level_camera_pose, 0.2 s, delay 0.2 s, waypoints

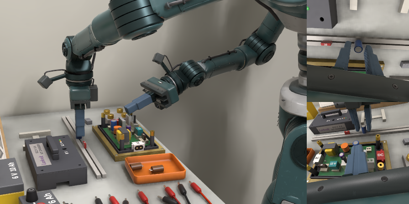R -51 375 1124, -80 35 -49, -52 -1 85, 0. L -176 416 1071, 0 100 1, -21 -1 98, 27. Base. Camera 451, 1 30 95, 100 -3 0
R487594531420535451448499585000 L456604518500600501479499598027 B500500500

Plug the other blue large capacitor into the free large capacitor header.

R487594531420536451448499585000 L456604518500600501479499598007
